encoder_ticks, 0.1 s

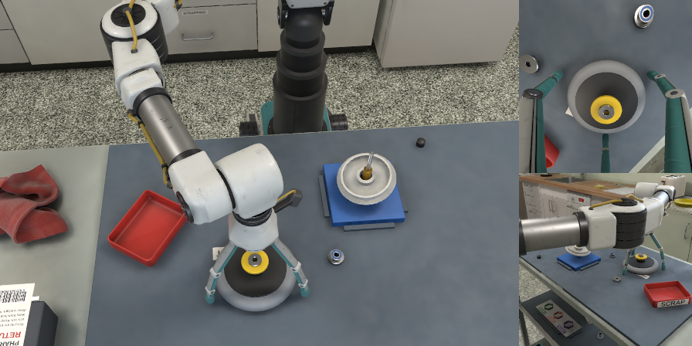R joints 95 29 -88 52 -91 91 -155, 718 -189 23, 0 0 -100, 100 -2 0, 175, tips 0 -98 199, 83 48 200, -82 48 200. Torso joints 279. Camera 1156 -205 928, -58 4 -81, 9 100 -2
3128,2376,1043,2644,1007,3079,280,175,0,-98,199,83,48,200,-82,48,200,279

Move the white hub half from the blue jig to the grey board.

3148,2376,1047,2643,1013,3100,279,156,0,-85,199,73,43,200,-72,42,200,280
